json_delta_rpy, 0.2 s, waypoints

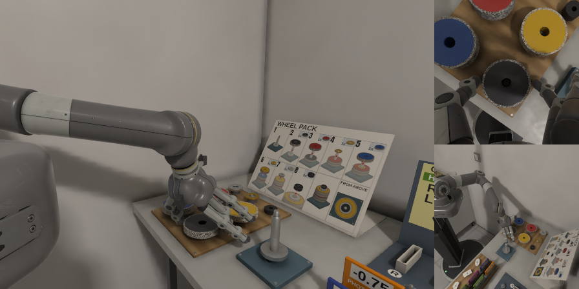R 568 -59 34, 39 -6 -92, -9 -100 3, 109, tips 0 -67 176, 30 125 157, 0 65 178, -30 125 157. Base. Camera 10 -256 374, 94 26 -21, 27 -96 1

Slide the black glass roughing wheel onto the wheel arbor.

{"arm": {"position": {"x": -0.2, "y": 0.0, "z": 0.1}, "rotation": {"roll": -0.1, "pitch": 0.0, "yaw": 0.0}, "grip": 0.62, "thumb": {"thumb_x": 0.0, "thumb_y": 7.0, "thumb_z": 0.0}, "index": {"index_x": 0.0, "index_y": 0.6, "index_z": 0.0}, "middle": {"middle_x": 0.0, "middle_y": -9.3, "middle_z": 0.0}, "ring": {"ring_x": 0.0, "ring_y": -0.1, "ring_z": 0.1}}, "base": {"forward": 0.4, "left": 0.0, "turn_left": 0.0}}
